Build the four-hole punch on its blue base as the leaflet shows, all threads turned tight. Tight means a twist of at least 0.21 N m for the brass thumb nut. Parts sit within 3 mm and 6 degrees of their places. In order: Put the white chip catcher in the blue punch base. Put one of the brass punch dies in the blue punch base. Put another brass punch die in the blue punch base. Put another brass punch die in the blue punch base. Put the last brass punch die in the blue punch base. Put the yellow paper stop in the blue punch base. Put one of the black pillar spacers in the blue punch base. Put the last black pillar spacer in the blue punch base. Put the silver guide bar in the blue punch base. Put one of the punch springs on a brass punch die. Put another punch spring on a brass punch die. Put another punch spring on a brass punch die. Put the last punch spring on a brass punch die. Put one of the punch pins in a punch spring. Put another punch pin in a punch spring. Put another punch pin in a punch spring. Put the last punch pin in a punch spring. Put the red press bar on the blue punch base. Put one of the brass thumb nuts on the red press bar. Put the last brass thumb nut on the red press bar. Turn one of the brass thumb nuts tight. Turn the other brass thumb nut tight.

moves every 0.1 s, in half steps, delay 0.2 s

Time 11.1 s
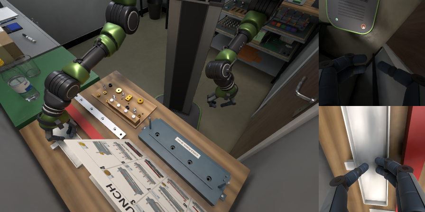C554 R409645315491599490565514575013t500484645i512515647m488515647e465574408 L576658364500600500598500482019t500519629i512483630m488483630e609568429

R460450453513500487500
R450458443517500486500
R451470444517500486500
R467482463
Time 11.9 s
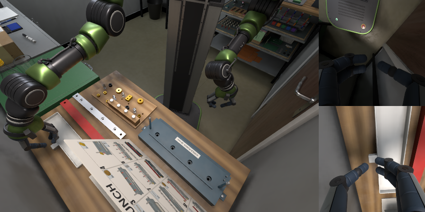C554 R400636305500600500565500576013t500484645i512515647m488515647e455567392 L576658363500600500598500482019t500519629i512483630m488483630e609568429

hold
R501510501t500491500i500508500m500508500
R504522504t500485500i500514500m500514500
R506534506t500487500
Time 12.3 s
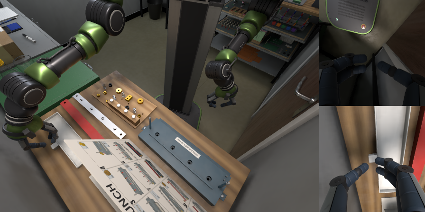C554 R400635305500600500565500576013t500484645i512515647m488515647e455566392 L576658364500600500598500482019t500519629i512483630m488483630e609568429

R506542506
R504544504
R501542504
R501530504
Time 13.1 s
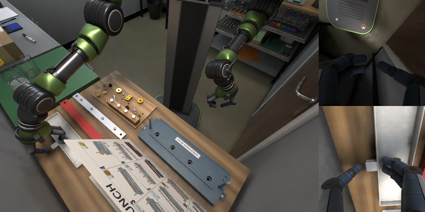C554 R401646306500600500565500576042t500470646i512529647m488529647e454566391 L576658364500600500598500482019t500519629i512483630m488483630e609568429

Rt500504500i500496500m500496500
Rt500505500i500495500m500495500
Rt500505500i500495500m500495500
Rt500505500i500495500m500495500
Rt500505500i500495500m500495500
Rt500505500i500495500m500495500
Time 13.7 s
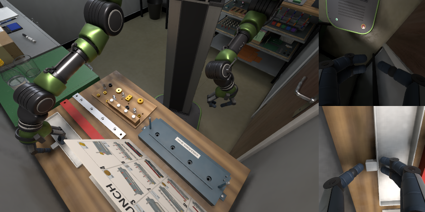C554 R401646306500600500566500576035t500474646i512526647m488526647e454565391 L576658364500600500598500482019t500519629i512483630m488483630e609568429

Rt500505500i500495500m500495500
Rt500501500i500495500m500495500
Rt500506498i500496499m500496499
Rt500518492i500487495m500487495
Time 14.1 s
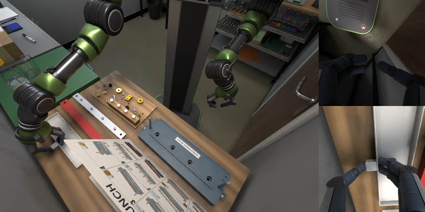C554 R401646306500600500566500576024t500479646i512520647m488520647e454565391 L576658364500600500598500482019t500519629i512483630m488483630e609568429

Rt500529485i500479491m500479491
Rt500531484i500477490m500477490
R501496501i500477490m500477490
R501484501
R501470504
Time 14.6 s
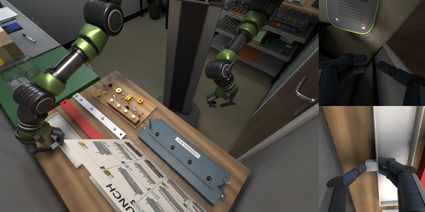C554 R401646306500600500565500576020t500481644i512519646m488519646e454565390 L576658364500600500598500482019t500519629i512483630m488483630e609568429

R507458513500506500500
R517452528501514499500
R535452553504530496500
R550452574506546494500
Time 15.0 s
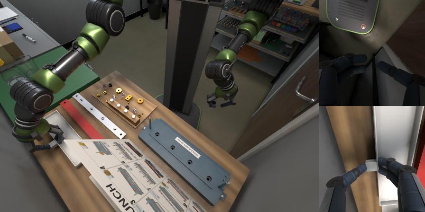C554 R401642306500600500566500575020t500481644i512519646m488519646e455566392 L576658364500600500598500482019t500519629i512483630m488483630e609568429

R563458584506558494500
R570462586503564494500
R574468581503566494500
R577472576503566494500
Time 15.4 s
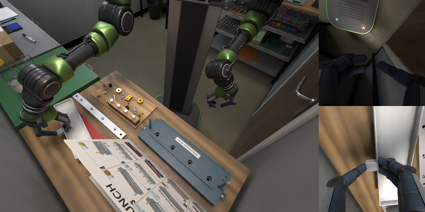C554 R409634318503600502583496556020t500481644i512519646m488519646e461572401 L576658364500600500598500482019t500519629i512483630m488483630e609568429

R578476569503566494500
R580478565503568494500
R581480560501568493500
R581482558499566490500
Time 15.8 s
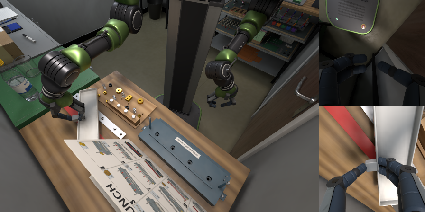C554 R422630330507600501597493522020t500481644i512519646m488519646e469575411 L576658364500600500598500482019t500519629i512483630m488483630e609568429

R583486553499564487500
R581488549497564483500
R580488545496562479500
R580490542492562474500
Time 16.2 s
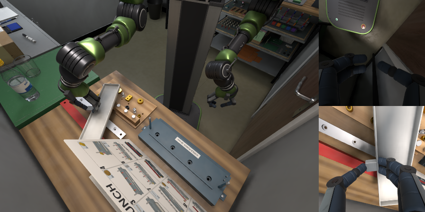C554 R435627339512599496598488485020t500481644i512519646m488519646e473577419 L576658364500600500598500482019t500519629i512483630m488483630e609568429

R579490538488560473500
R579492535486558472500
R580494531483556472500t500528486i500476489m500476489
R582494529481556471500
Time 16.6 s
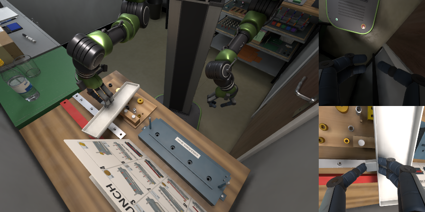C554 R448626345522596485585474454020t500481644i512519646m488519646e476578426 L576658364500600500598500482019t500519629i512483630m488483630e609568429

R585496526478556474500
R586496525476558479500
R590496521476558481500
R595496517478560486500
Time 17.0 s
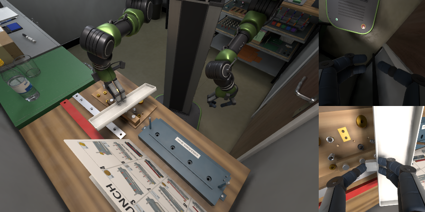C554 R462625349528590466562456435020t500481644i512519646m488519646e479578437 L576658364500600500598500482019t500519629i512483630m488483630e609568429

R599498512480562488500
R603498508483562491500
R607500504487564493500
R612502497493564496500
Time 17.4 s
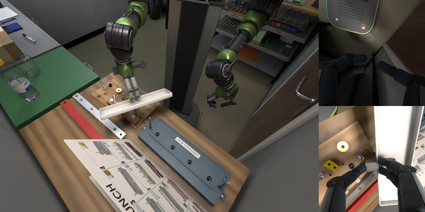C554 R475625350521584449538445425020t500481644i512519646m488519646e480576451 L576658364500600500598500482019t500519629i512483630m488483630e609568429

R617502491499566499500
R622504484504564499500
R626504477511564497500
R629506469518562496500
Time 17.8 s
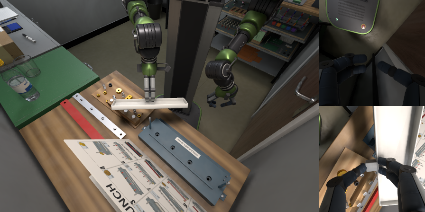C554 R495625350499581441504441419020t500481644i512519646m488519646e472575452 L576658364500600500598500482019t500519629i512483630m488483630e609568429

R629506461524560493500
R626508455531556489500
R621510449537550483500
R614512445540546478500
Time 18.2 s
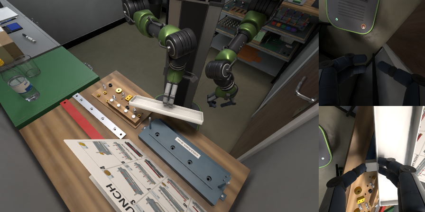C554 R515626345482586453474450418020t500481644i512519646m488519646e476578434 L576658364500600500598500482019t500519629i512483630m488483630e609568429

R607516440543540472500
R601522435543536469500
R596536429541532468500
R589548430536528468500
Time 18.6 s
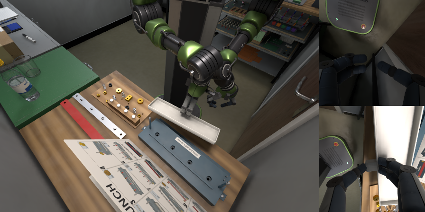C554 R532629338482595475451469418020t500481644i512519646m488519646e489575411 L577658364500600500598500482019t500519629i512483630m488483630e609568429

R564556446526520475500
R539556465
R517540483
hold
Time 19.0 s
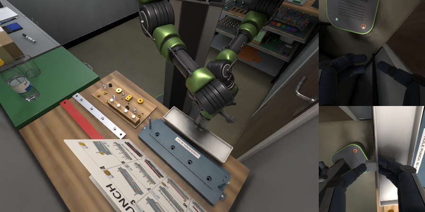C554 R547636327496600498435496424020t500481644i512519646m488519646e498566391 L577658364500600500598500482019t500519629i512483630m488483630e609568429

hold
R499502501499502499500
hold
hold
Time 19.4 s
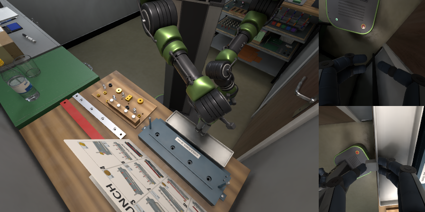C554 R549641325499600500434500425020t500481644i512519646m488519646e500563386 L576658364500600500598500482019t500519629i512483630m488483630e609568429

hold
R496504501496498499500
R492510500490498498500
R489518497489498497500t500527487
